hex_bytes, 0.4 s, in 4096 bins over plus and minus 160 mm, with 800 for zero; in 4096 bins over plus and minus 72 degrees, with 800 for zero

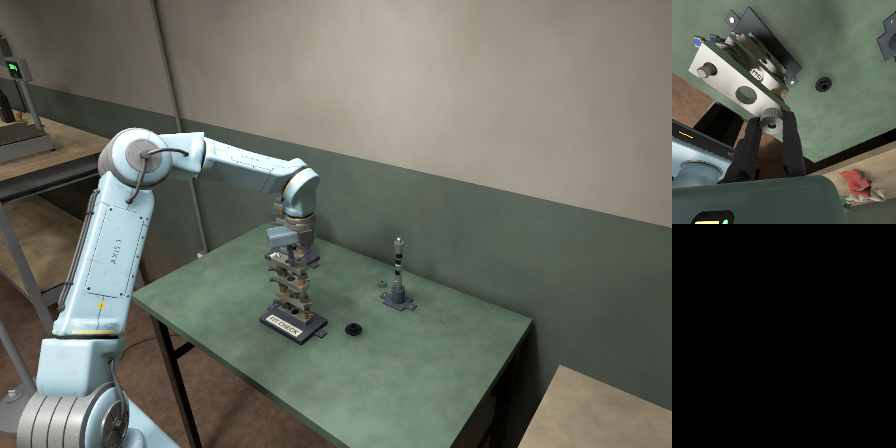R -102 563 898, 0 100 2, 95 -1 33, 25. Base. Camera 767, -2 47 88, 100 5 0

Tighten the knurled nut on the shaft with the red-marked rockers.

7917D280D7FF807D2FFFF800800800
